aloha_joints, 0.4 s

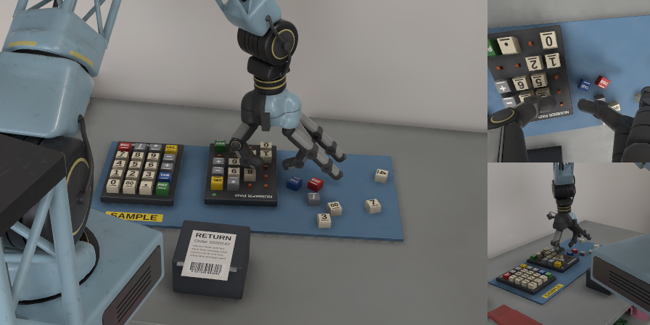R joints -14 49 -23 107 26 27 52, 696 -72 63, 1 -10 -100, 21 -97 10, 35, tips 0 -33 162, 30 124 157, 0 25 161, -30 125 157. Torso joints 580. Camera -520 -524 998, 75 32 -58, 41 -91 3
[-0.239, 0.857, -0.402, 1.873, 0.459, 0.478, 0.916, 0.23, 0.000, -0.033, 0.162, 0.030, 0.124, 0.157, 0.000, 0.025, 0.161, -0.030, 0.125, 0.157, 0.580]

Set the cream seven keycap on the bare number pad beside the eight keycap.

[-0.186, 0.957, -0.583, 1.742, 0.642, 0.667, 1.295, 0.20, 0.000, -0.028, 0.159, 0.030, 0.124, 0.157, 0.000, 0.025, 0.160, -0.030, 0.125, 0.157, 0.581]
